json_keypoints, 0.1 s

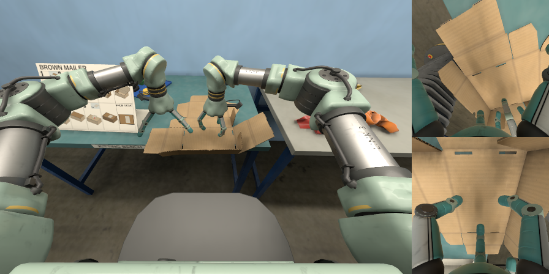R 548 -35 70, -1 0 -100, -87 49 1, 74, tips 0 -45 146, 39 23 146, -39 23 146. L 529 162 98, 0 0 -100, 99 10 0, 142, tips 0 109 127, 96 -55 128, -96 -55 129. Base. Head 0 47. Camera 107 1 489, 68 0 -74, 0 -100 0
{"right": {"points": [549.5, -35.2, 189.9, 589.2, -58.4, 69.5, 507.5, -12.1, 70.3], "thumb": [0.0, -45.1, 146.4], "index": [38.7, 22.6, 146.2], "middle": [-38.9, 22.6, 146.5]}, "left": {"points": [529.0, 162.4, 218.3, 610.0, 170.5, 98.5, 448.8, 153.5, 98.1], "thumb": [0.0, 108.6, 127.2], "index": [95.5, -55.4, 128.5], "middle": [-95.8, -55.0, 128.9]}, "base": [0.0, 0.0, 0.000], "head": [0.002, 0.823]}

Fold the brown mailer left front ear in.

{"right": {"points": [549.9, -34.8, 149.4, 590.4, -57.6, 29.2, 508.2, -11.7, 29.7], "thumb": [0.0, -44.6, 146.2], "index": [38.4, 22.3, 146.3], "middle": [-38.8, 22.2, 146.6]}, "left": {"points": [506.7, 184.6, 222.8, 585.0, 204.0, 102.6, 427.9, 164.1, 103.1], "thumb": [0.0, 108.9, 126.9], "index": [95.6, -55.5, 128.4], "middle": [-95.8, -55.0, 128.4]}}
